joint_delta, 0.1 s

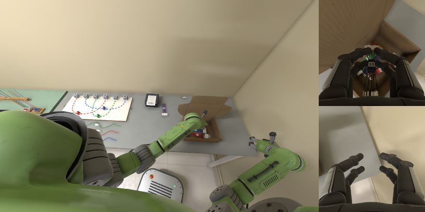R joints 43 -11 34 87 42 -86 71, 508 -501 150, 63 -20 -75, -5 -97 22, 37, tips 18 -27 146, 18 27 147, -18 27 147, -18 -27 146. L joints -37 -5 41 68 18 -76 117, 548 -143 131, 54 -34 -77, -54 -84 0, 4, tips 18 12 144, 18 -9 143, -18 -16 146, -18 15 146. Torso joints 785. Base. Head 19 53. Camera 103 21 823, 57 19 -80, 32 -95 0

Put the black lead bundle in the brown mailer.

R500499500501500500500499t500500500i500500500m500500500r500500500 L497510494491494508502496t500484492i500523487m500530484r500470484 B500500500
